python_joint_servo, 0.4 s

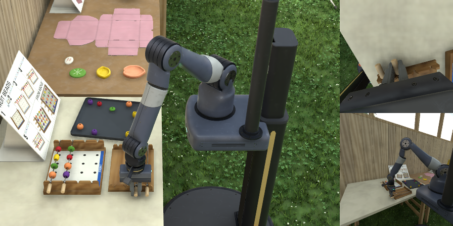R joints -45 61 91 0 28 -44, 371 310 17, 0 0 -100, 100 -1 0, 13. Torso joints 590. Base. Camera 316 1633 1376, -4 -80 -60, -100 3 2
arm.servo_j([-0.783, 1.056, 1.585, -0.006, 0.497, -0.775])
arm.gripper.move(0.013)
torso.move(0.590)
base.move(0.000, 0.000, 0.000)

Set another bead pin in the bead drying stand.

arm.servo_j([-0.783, 1.028, 1.594, -0.006, 0.517, -0.776])
arm.gripper.move(0.000)
